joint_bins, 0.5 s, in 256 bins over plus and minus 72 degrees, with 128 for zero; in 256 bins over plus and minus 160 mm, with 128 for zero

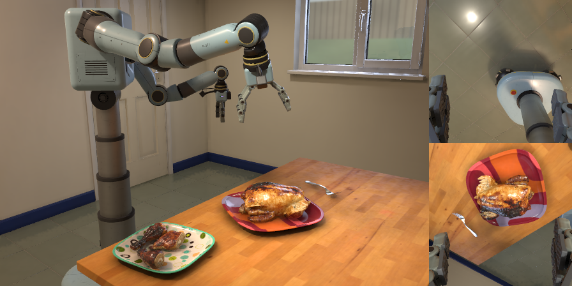R joints 65 46 34 38 -103 -120, 537 -636 1105, 20 24 -95, -98 8 -19, 104. L joints 26 0 88 0 -114 0, 502 241 919, 0 0 -100, 0 -100 0, 104. Torso joints 543. Camera 322 -1675 1303, 7 96 -25, 100 -8 -2

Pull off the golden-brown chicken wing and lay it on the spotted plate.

136 121 122 121 123 115 255 128 128 128 128 128 128 255 128
